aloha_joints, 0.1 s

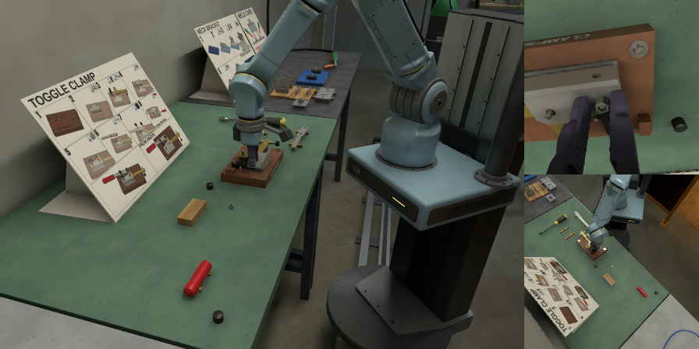R joints -14 36 -29 118 19 41 -11, 495 -66 903, -2 1 -100, 58 81 -1, 18. Torso joints 523. Base. Camera 823 767 1363, -34 -80 -49, -92 39 1
[-0.236, 0.625, -0.512, 2.052, 0.332, 0.720, -0.200, 0.25, 0.523, 0.000, 0.000, 0.000]

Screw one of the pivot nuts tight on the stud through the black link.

[-0.122, 0.586, -0.355, 2.069, 0.205, 0.664, -0.552, 0.25, 0.523, 0.000, 0.000, 0.000]
